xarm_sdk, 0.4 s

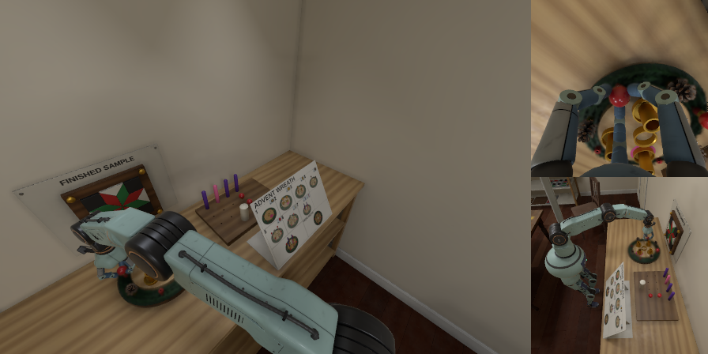R 676 244 69, 11 6 -99, 21 -98 -4, 26, tips 0 -21 146, 19 11 146, -18 11 146. Base. Camera 30 148 782, 56 -57 -60, -71 -70 0
arm.set_servo_cartesian([676.2, 244.3, 68.7, -177.9, -7.1, 12.1])
arm.set_gripper_position(157)
arm.move_thumb(0.0, -21.0, 146.3)
arm.move_index(18.6, 10.5, 146.2)
arm.move_middle(-18.1, 10.9, 146.1)
base.move(0.0, 0.0, 0.0)

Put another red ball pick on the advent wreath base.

arm.set_servo_cartesian([675.3, 243.6, 72.8, -177.9, -7.2, 12.1])
arm.set_gripper_position(163)
arm.move_thumb(0.0, -23.2, 146.3)
arm.move_index(20.8, 11.5, 146.3)
arm.move_middle(-20.1, 11.9, 146.1)
base.move(0.0, -0.1, 0.0)
